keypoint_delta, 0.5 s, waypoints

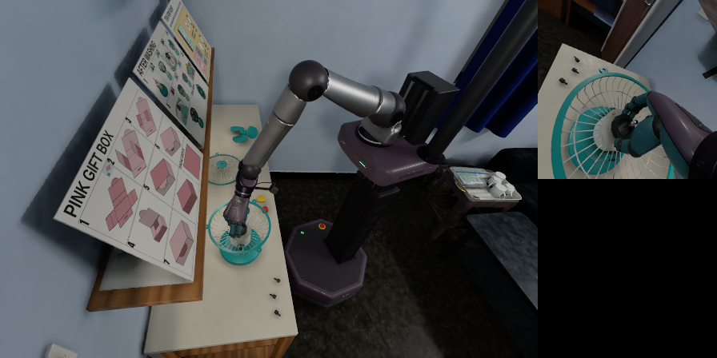R -45 819 516, -1 100 -1, -35 -1 -94, 45, tips 15 15 125, 24 74 125, 7 75 125, -10 41 57, -22 41 52. Base. Camera 957, 5 73 69, 100 -8 0

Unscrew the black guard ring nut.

R497496502474500489534501512t499517498i499493499m499493499r500503498l500502498 B500500500
